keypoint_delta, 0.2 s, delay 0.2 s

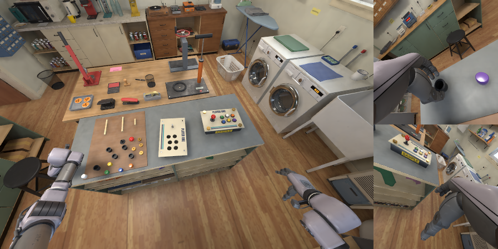R 459 661 81, 0 100 0, 20 0 98, 96, tips 15 -12 123, 26 105 124, 5 106 125, -16 106 122, -40 102 103. L -749 812 189, 0 100 0, 95 0 32, 41, tips 15 -19 124, 23 -75 126, 5 -75 126, -11 -40 66, -27 -37 60. Base. Head 11 57. Camera 855, 0 84 54, 100 0 0

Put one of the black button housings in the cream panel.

R500500500 L501510500495500500503499502t500500500i500501500m500500500r500500500l500500499 B500500500 E499500
